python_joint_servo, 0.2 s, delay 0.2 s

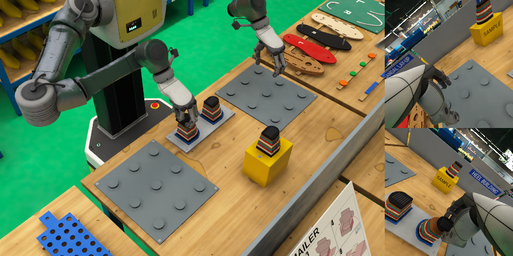R joints 58 69 -57 143 48 -89 85, 542 -206 909, 0 0 -100, 100 0 0, 32, tips 15 26 134, 26 74 135, 7 74 135, -11 46 60. L joints 79 69 -83 136 48 -75 93, 580 183 904, 0 0 -100, -100 0 0, 69, tips 12 -8 134, 25 -93 135, 7 -94 136, -11 -43 71. Torso joints 603. Base. Camera 1171 -839 1837, -46 49 -74, 73 68 0
right.servo_j([1.013, 1.197, -1.002, 2.494, 0.833, -1.549, 1.476])
right.gripper.move(0.032)
right.move_thumb(0.015, 0.026, 0.134)
right.move_index(0.026, 0.074, 0.135)
right.move_middle(0.007, 0.074, 0.135)
right.move_ring(-0.011, 0.046, 0.060)
left.servo_j([1.381, 1.211, -1.448, 2.379, 0.835, -1.313, 1.623])
left.gripper.move(0.069)
left.move_thumb(0.012, -0.008, 0.134)
left.move_index(0.025, -0.093, 0.135)
left.move_middle(0.007, -0.094, 0.136)
left.move_ring(-0.011, -0.043, 0.071)
torso.move(0.603)
base.move(0.000, 0.000, 0.000)

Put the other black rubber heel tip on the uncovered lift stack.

right.servo_j([1.007, 1.153, -1.029, 2.490, 0.791, -1.571, 1.497])
right.gripper.move(0.018)
right.move_thumb(0.014, 0.044, 0.129)
right.move_index(0.025, 0.065, 0.133)
right.move_middle(0.007, 0.066, 0.132)
right.move_ring(-0.011, 0.046, 0.061)
left.servo_j([1.380, 1.212, -1.447, 2.380, 0.835, -1.312, 1.623])
left.move_index(0.025, -0.093, 0.136)
left.move_middle(0.007, -0.094, 0.135)
